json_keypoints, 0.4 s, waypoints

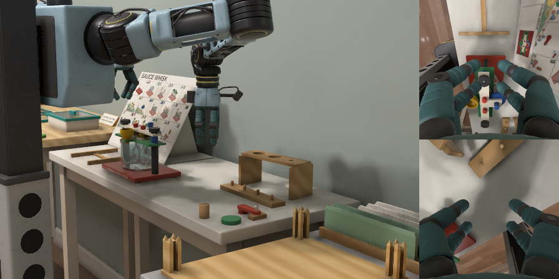R 354 -201 145, 1 1 -100, -76 -65 -2, 53, tips 18 -35 131, 19 35 131, -19 35 131, -19 -34 131. L 399 236 221, 0 0 -100, 98 -20 0, 22, tips 19 19 131, 19 -19 131, -19 -19 131, -19 19 131. Base. Camera -755 -1329 430, 69 70 -18, 71 -70 0
{"right": {"points": [352.7, -202.6, 265.5, 381.5, -176.8, 146.1, 325.9, -224.8, 144.9], "thumb": [18.5, -34.8, 131.1], "index": [18.6, 34.8, 131.1], "middle": [-18.6, 34.7, 130.9], "ring": [-18.6, -34.4, 130.8]}, "left": {"points": [399.5, 236.7, 341.3, 420.0, 232.0, 221.3, 378.6, 240.6, 221.3], "thumb": [18.6, 19.2, 131.1], "index": [18.6, -19.2, 131.4], "middle": [-18.6, -19.0, 131.0], "ring": [-18.6, 19.1, 131.0]}, "base": [0.0, 0.0, 0.000]}

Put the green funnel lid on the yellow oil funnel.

{"right": {"points": [343.4, -363.2, 218.8, 379.2, -353.7, 98.9, 308.1, -372.6, 98.7], "thumb": [18.5, -35.4, 131.1], "index": [18.6, 34.6, 131.1], "middle": [-18.6, 34.9, 130.9], "ring": [-18.6, -34.0, 130.9]}, "left": {"points": [399.3, 236.1, 341.4, 419.8, 231.6, 221.4, 378.5, 240.3, 221.4], "thumb": [18.3, 19.9, 130.8], "index": [18.6, -19.3, 131.0], "middle": [-18.6, -18.8, 131.1], "ring": [-18.6, 18.4, 131.1]}, "base": [0.1, -0.1, 0.000]}
